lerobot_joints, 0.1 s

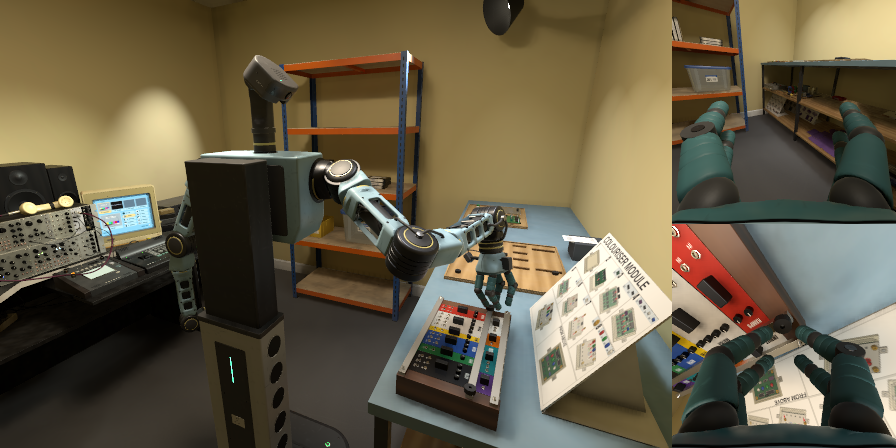R joints -54 45 60 109 51 -99 13, 177 -624 942, -15 -20 -97, 81 -59 0, 23, tips 18 -19 131, 19 20 131, -19 20 131, -19 -19 131. L joints -9 34 -80 38 48 96 88, 205 260 733, 83 -54 10, -55 -84 4, 112, tips 19 66 131, 19 -66 131, -19 -66 131, -19 66 131. Torso joints 766. Base. Camera -730 -601 1401, 86 42 -28, 44 -90 -2
{"right_j1.pos": -53.6, "right_j2.pos": 44.7, "right_j3.pos": 59.9, "right_j4.pos": 108.8, "right_j5.pos": 51.3, "right_j6.pos": -99.2, "right_j7.pos": 13.4, "right_grip.pos": 20, "right_thumb_x.pos": 18.2, "right_thumb_y.pos": -19.0, "right_thumb_z.pos": 131.1, "right_index_x.pos": 18.6, "right_index_y.pos": 19.7, "right_index_z.pos": 131.5, "right_middle_x.pos": -18.6, "right_middle_y.pos": 19.6, "right_middle_z.pos": 130.8, "right_ring_x.pos": -18.6, "right_ring_y.pos": -19.2, "right_ring_z.pos": 130.9, "left_j1.pos": -8.8, "left_j2.pos": 34.4, "left_j3.pos": -79.6, "left_j4.pos": 37.8, "left_j5.pos": 47.9, "left_j6.pos": 96.0, "left_j7.pos": 88.5, "left_grip.pos": 100, "left_thumb_x.pos": 18.6, "left_thumb_y.pos": 66.1, "left_thumb_z.pos": 131.1, "left_index_x.pos": 18.6, "left_index_y.pos": -66.0, "left_index_z.pos": 131.1, "left_middle_x.pos": -18.6, "left_middle_y.pos": -66.0, "left_middle_z.pos": 131.1, "left_ring_x.pos": -18.6, "left_ring_y.pos": 66.1, "left_ring_z.pos": 131.0, "t1.pos": 766.4, "forward.pos": 0.0, "left.pos": 0.0, "turn_left.pos": 0.0}

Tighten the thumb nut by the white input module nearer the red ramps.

{"right_j1.pos": -53.5, "right_j2.pos": 38.4, "right_j3.pos": 62.0, "right_j4.pos": 112.8, "right_j5.pos": 49.6, "right_j6.pos": -91.2, "right_j7.pos": -26.0, "right_grip.pos": 20, "right_thumb_x.pos": 18.2, "right_thumb_y.pos": -19.0, "right_thumb_z.pos": 131.1, "right_index_x.pos": 18.6, "right_index_y.pos": 19.1, "right_index_z.pos": 131.4, "right_middle_x.pos": -18.6, "right_middle_y.pos": 19.6, "right_middle_z.pos": 130.8, "right_ring_x.pos": -18.6, "right_ring_y.pos": -19.3, "right_ring_z.pos": 130.8, "left_j1.pos": -8.7, "left_j2.pos": 34.1, "left_j3.pos": -79.6, "left_j4.pos": 37.2, "left_j5.pos": 47.9, "left_j6.pos": 96.2, "left_j7.pos": 88.7, "left_grip.pos": 100, "left_thumb_x.pos": 18.6, "left_thumb_y.pos": 66.1, "left_thumb_z.pos": 131.0, "left_index_x.pos": 18.6, "left_index_y.pos": -66.1, "left_index_z.pos": 131.1, "left_middle_x.pos": -18.6, "left_middle_y.pos": -66.1, "left_middle_z.pos": 131.0, "left_ring_x.pos": -18.6, "left_ring_y.pos": 66.1, "left_ring_z.pos": 131.0, "t1.pos": 767.1, "forward.pos": 0.1, "left.pos": -0.1, "turn_left.pos": 0.0}
